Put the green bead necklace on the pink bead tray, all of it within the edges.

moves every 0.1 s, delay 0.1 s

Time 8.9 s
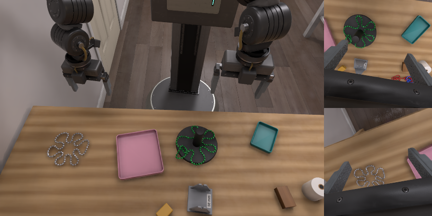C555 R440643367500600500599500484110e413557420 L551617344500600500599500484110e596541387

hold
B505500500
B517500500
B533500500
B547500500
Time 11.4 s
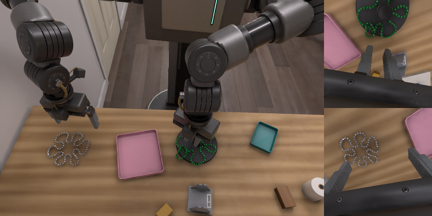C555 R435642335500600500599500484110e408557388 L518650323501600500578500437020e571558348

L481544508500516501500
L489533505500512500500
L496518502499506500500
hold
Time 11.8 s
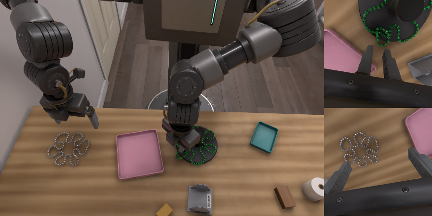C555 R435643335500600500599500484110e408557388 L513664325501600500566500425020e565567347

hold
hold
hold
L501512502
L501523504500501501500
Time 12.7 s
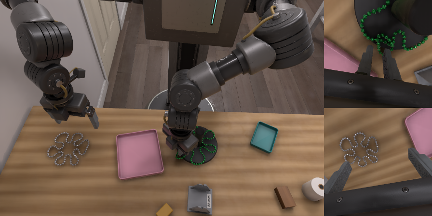C555 R435643335500600500599500484110e408557388 L513674326500600500565500424020e564574345

L500504500500500500500
hold
hold
L501500501500500500480
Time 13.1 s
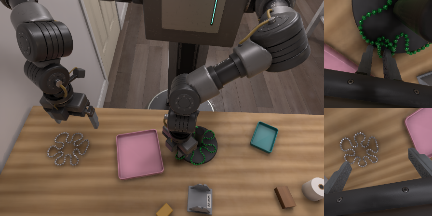C555 R435642335500600500599500484110e408557388 L513676326500600500565500424020e564575345

hold
hold
hold
L500498500
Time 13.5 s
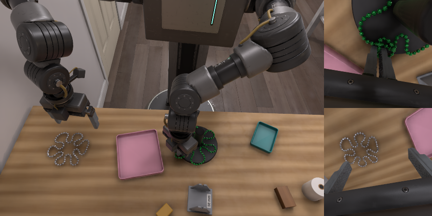C555 R435642335500600500599500484110e408557388 L513676326500600500565500424006e564574345

L500491500
L500480500
L500465500499502502500
L501454500497505503500
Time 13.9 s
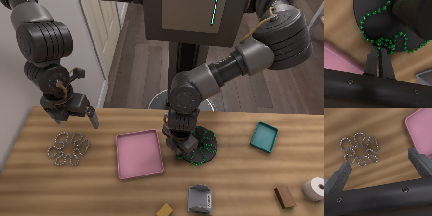C555 R435643335500600500599500484110e408557388 L513671326499600500565500424006e566570345

L504446502494508505500e525458508
L507444504493510507500e532456510
L511443506492511509500e542456512
L515444507492512509500e546461514
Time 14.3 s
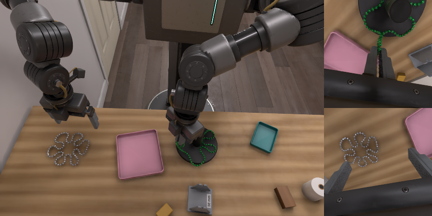C555 R435643335500600500599500484110e408557388 L515650327491599492556499417006e578553349

L519444508492512508500e549463517
L520445510492512508500e550467519
L520446511492511508500e551471521
L521444510492512509500e552474524
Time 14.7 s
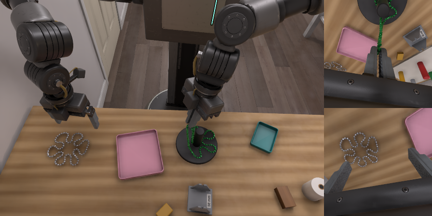C555 R435643335500600500599500484110e408557388 L522628330477596483542494410006e598539356

L520444509492512509500e552478526
L519444509492512508500
L516444508492511508500
L512445506493510507500
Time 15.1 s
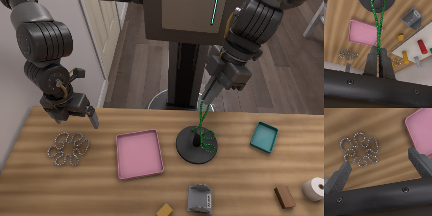C555 R435642335500600500599500484110e408557388 L530606334463590477528488405006e618532366

L507445504e521485525
L503444502498502502500e506480525
L500443501e496478524
L499444500e492479522
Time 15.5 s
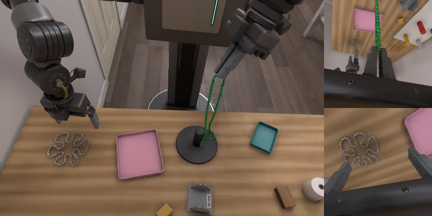C555 R435642335500600500599500484110e408557388 L533584335456586476522484404006e623525376

L500443500e487478523
L500444500
L498446499
L494450498
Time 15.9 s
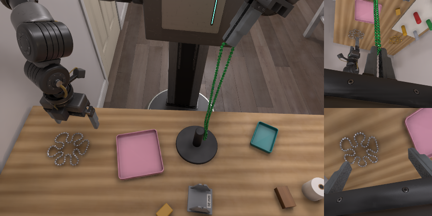C555 R435643335500600500599500484110e408557388 L533562335456587476522484404006e617517385

L486460495
L477472492
L466486487
L458496483
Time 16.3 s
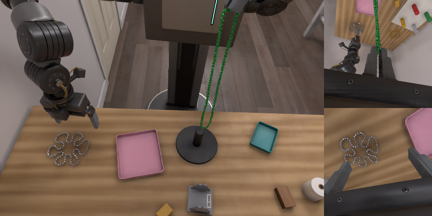C555 R435642335500600500599500484110e408557388 L526547333456587476522484404006e603512388

L454504482
L452508481500500500500
L451514482
L451518482e450513490
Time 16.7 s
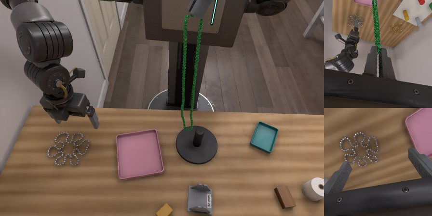C555 R435643335500600500599500484110e408557388 L508549326457587476522485404006e582515383

L452522482500500500500e451516490
L453525482500500499500
L459532485
L468538488500500499500
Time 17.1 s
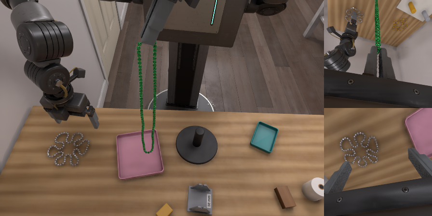C555 R435642335500600500599500484110e408557388 L489558320458588477522485404006e563523380

L479536492
L488529495
L495516498
hold
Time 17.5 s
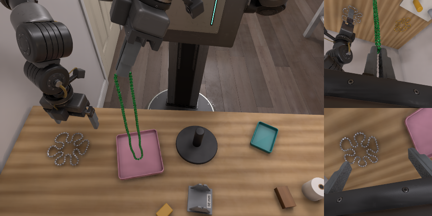C555 R435643335500600500599500484110e408557388 L481571317459588477522485404006e559528375

L500500501
hold
hold
hold
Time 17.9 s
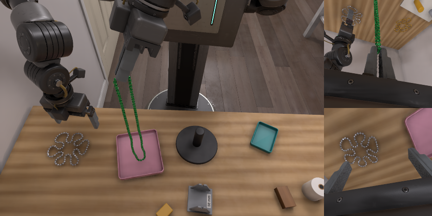C555 R435643335500600500599500484110e408557388 L481571317459588477522485404006e560528375

hold
hold
hold
hold
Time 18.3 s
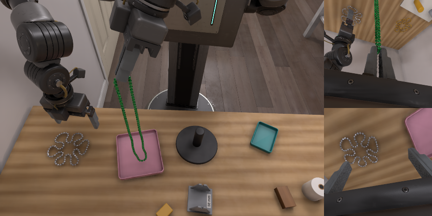C555 R435643335500600500599500484110e408557388 L481571317459588477522485404006e560528375

hold
hold
hold
L500511502
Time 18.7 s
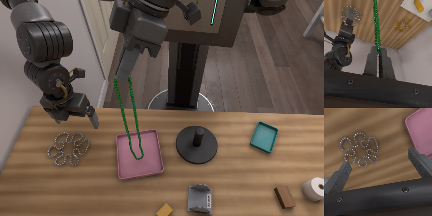C555 R435643335500600500599500484110e408557388 L481571317459588477522485404006e560528375

L499525503501500499500
L499543505501500498500
L499554506501500498500e512514480
L499561508501500498500e512517478
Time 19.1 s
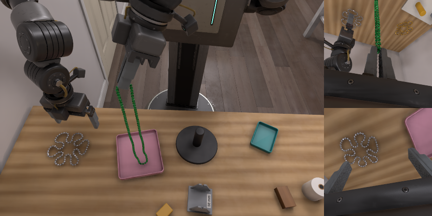C555 R435642335500600500599500484110e408557388 L481583318460589477521485403006e563532369

L499562509e508520478
L499560509501500498500
L499561509502500498500
L499561509502500498500
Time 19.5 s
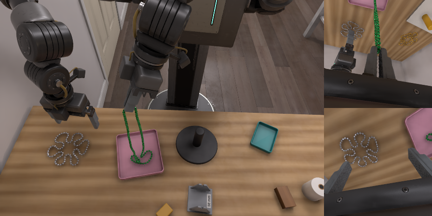C555 R435642335500600500599500484110e408557388 L480607321462590478521486403006e565541360

L499561509501500498500e495528483
L499561509501500498500e492528485
L498560509501500498500e490529487
L498561509e489532487
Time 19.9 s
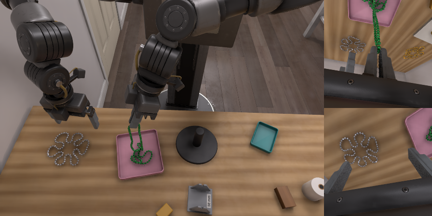C555 R435642335500600500599500484110e408557388 L480632325465592480521487403006e562552354

L499562510501500498500
L499561511501500498500
L498559512501500498500
L498553513
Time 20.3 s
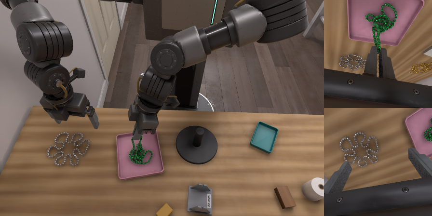C555 R435643335500600500599500484110e408557388 L479656329467593482521488403006e557567350

L498544512501499499500e487528497
L498534511
L498524508500500499500
L499512504
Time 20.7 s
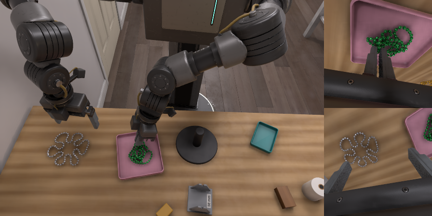C555 R435643335500600500599500484110e408557388 L478673333469593482521489403006e553576349

hold
L501502501
hold
hold
hold
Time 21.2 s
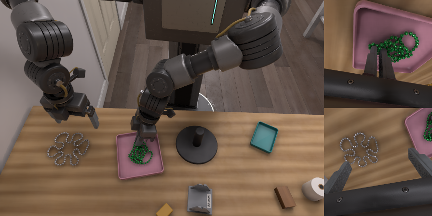C555 R435643335500600500599500484110e408557388 L478674334469593482521488403006e552577349

L500502500501500500522
hold
hold
hold
hold
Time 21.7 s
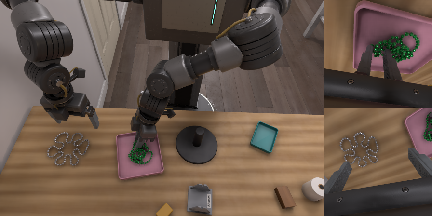C555 R435643335500600500599500484110e408557388 L478675334469593483521489403028e553577349

hold
L502494500
L503483501
L505467502500500500540
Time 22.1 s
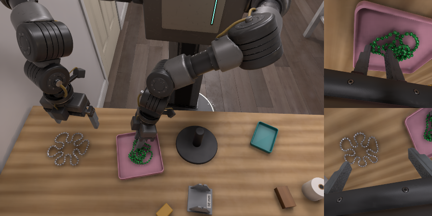C555 R435643335500600500599500484110e408557388 L478672334469593483521489403028e553575349

L508453504500500500540e512462506
L509444506500500500540
L509441506500500500540
L508447505500500499540
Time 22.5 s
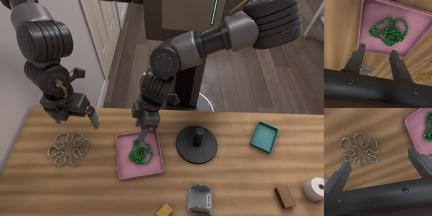C555 R435642335500600500599500484110e408557388 L481652336469593482521489403062e559560351

L507457504500500499540
L505472503500500500534
hold
L501497500
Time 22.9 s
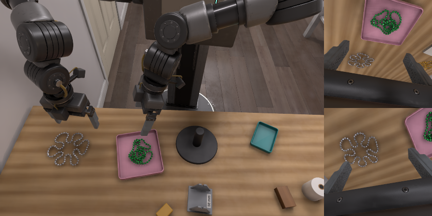C555 R435642335500600500599500484110e408557388 L484640337469593482521488403110e563552353

hold
hold
hold
hold
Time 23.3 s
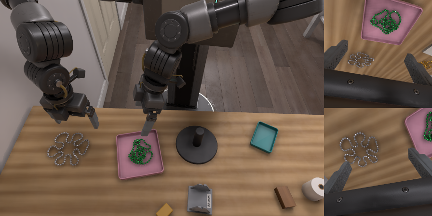C555 R435643335500600500599500484110e408557388 L484640337469593482521488403110e563552353

hold
hold
hold
hold
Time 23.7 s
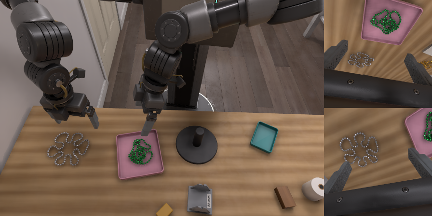C555 R435643335500600500599500484110e408557388 L484640337469593482521488403110e563552353

hold
hold
hold
hold
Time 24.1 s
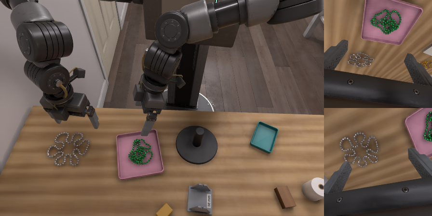C555 R435643335500600500599500484110e408557388 L484640337469593482521488403110e563552353

done
